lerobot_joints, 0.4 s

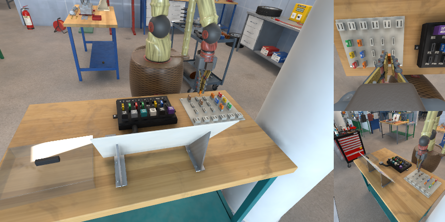R joints -29 -5 36 116 1 31 20, 378 194 120, 1 2 -100, 13 -99 -2, 8. Torso joints 268. Camera 1174 -133 606, -77 16 -61, 13 99 9
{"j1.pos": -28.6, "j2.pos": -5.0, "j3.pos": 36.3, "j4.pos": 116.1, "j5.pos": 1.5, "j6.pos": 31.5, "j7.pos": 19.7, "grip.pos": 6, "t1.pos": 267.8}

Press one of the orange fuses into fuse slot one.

{"j1.pos": -14.0, "j2.pos": -6.4, "j3.pos": 36.6, "j4.pos": 118.0, "j5.pos": 0.0, "j6.pos": 31.1, "j7.pos": 6.4, "grip.pos": 0, "t1.pos": 267.8}
